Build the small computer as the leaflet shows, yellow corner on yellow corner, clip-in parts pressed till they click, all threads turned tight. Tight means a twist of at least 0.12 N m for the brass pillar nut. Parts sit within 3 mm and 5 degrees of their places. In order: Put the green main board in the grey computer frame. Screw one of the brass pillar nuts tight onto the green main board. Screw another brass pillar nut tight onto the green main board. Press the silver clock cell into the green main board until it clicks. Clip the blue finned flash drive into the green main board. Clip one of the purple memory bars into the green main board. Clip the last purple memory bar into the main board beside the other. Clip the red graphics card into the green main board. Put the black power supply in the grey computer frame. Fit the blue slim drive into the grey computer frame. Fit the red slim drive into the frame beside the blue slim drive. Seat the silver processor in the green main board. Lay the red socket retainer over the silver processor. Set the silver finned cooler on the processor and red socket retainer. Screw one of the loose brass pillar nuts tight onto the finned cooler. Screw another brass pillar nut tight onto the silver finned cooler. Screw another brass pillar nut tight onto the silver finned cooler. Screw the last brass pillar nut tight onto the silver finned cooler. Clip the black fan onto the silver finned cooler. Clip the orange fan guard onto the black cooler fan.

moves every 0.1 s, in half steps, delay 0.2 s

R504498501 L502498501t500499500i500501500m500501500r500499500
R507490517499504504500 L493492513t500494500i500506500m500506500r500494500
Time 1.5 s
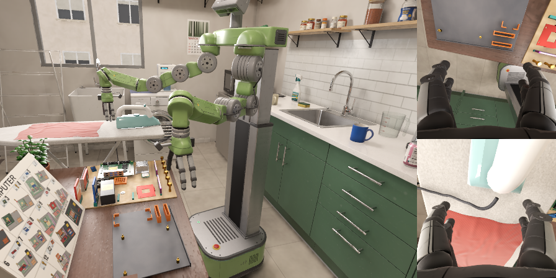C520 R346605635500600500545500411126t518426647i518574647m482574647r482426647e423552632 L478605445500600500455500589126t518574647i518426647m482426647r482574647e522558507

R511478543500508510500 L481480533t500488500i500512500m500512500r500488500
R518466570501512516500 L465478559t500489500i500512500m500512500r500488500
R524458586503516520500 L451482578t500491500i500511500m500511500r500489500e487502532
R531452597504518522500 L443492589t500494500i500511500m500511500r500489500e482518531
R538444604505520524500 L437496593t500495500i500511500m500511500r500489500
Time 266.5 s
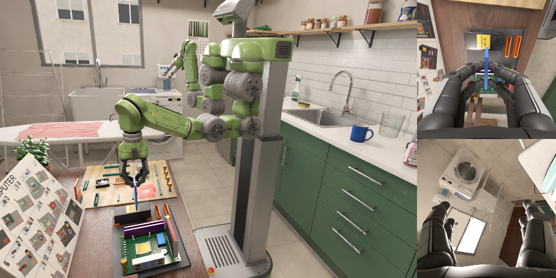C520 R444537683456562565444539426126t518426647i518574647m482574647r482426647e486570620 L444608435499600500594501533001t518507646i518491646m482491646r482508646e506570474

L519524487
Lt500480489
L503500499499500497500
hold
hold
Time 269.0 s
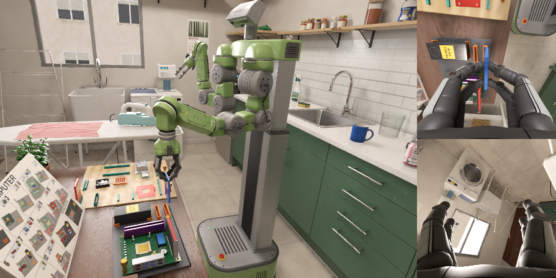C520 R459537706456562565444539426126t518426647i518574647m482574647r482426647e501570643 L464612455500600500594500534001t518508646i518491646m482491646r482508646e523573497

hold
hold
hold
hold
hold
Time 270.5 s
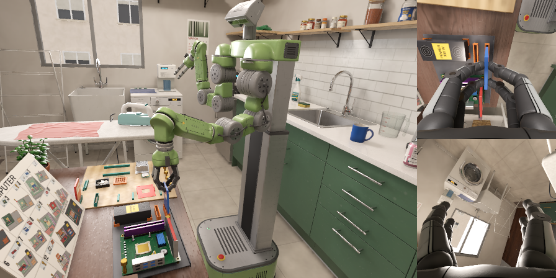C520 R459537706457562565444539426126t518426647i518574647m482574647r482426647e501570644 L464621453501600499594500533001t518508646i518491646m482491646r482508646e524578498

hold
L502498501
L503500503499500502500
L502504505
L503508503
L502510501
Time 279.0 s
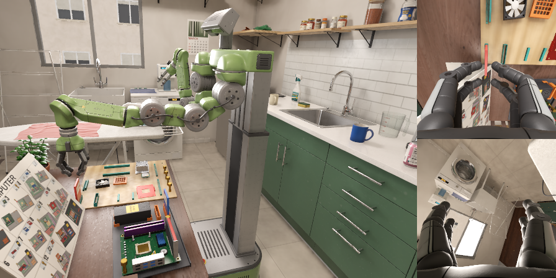C520 R431551698456562565444539426126t518426647i518574647m482574647r482426647e474585635 L372618470500600500596500527016t518516646i518484647m482484646r482516646e447563489

R503498497
hold
hold
L501518498
L500534500
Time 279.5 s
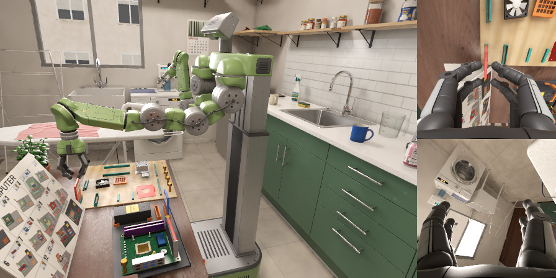C520 R431552698456562565444539426126t518426647i518574647m482574647r482426647e474586635 L372620470500600500596500527016t518516646i518484647m482484646r482516646e447564489

L500540500500498500500
L502534501
L503528499
L503520499
L503508499
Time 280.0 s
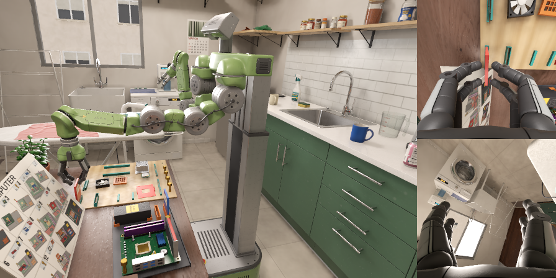C520 R431552698456562565444539426126t518426647i518574647m482574647r482426647e474586635 L372628470500600500596500528016t518516646i518484647m482484646r482516646e447568489

hold
hold
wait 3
L505498498
hold
hold
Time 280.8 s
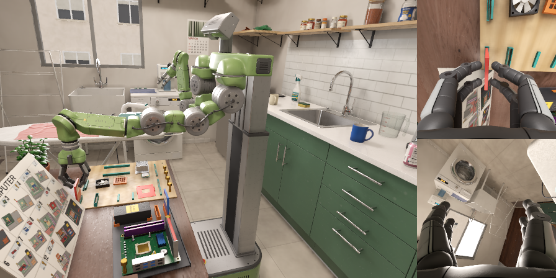C520 R431552698456562565444539426126t518426647i518574647m482574647r482426647e474586635 L372630470500600500596500528016t518516646i518484647m482484646r482516646e447569489

hold
Lt500495500i500505500m500504500r500495500
hold
Lt500495500i500505500m500504500
Lt500495500i500505500m500504500r500495500
Lt500495500i500505500m500504500r500495500
Lt500501500i500501500m500504500r500495500
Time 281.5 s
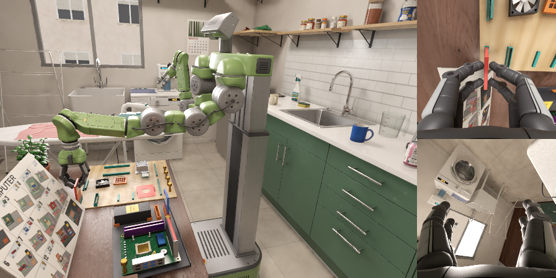C520 R431552698456562565444539426126t518426647i518574647m482574647r482426647e474586635 L372630470500600500596500528006t518511646i518488647m482488646r482512646e447569489

Lt500499500i500503499m500501500r500499500
Lt500490495i500515493m500513494r500488494
Lt500481490i500525486m500523487r500476486
Lt500477486i500532480m500531481r500469480
Lt500478488r500470482
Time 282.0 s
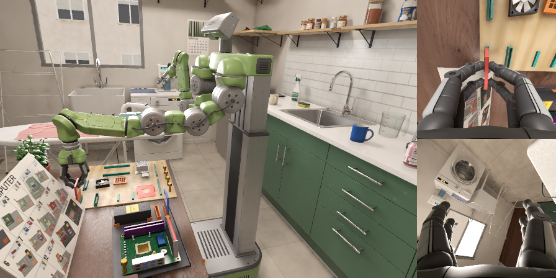C520 R431552698456562565444539426126t518426647i518574647m482574647r482426647e474586635 L372630470500600500596500528002t518508646i518491647m482491646r482508646e447569489

Li500531481
Lm500529483
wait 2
L502484501
L502470501
L503458499
L505460498
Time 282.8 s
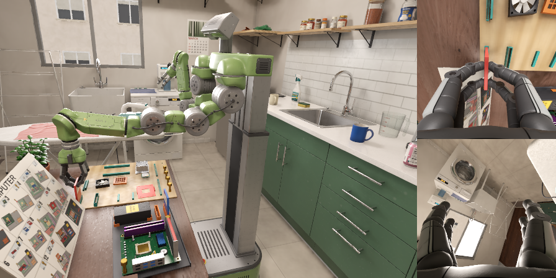C520 R431552698456562565444539426126t518426647i518574647m482574647r482426647e474586635 L372627470500600500596500528001t518508646i518491646m482491646r482508646e447567489

L503472499
L503488499
L503496499501500498500
L504500500
hold
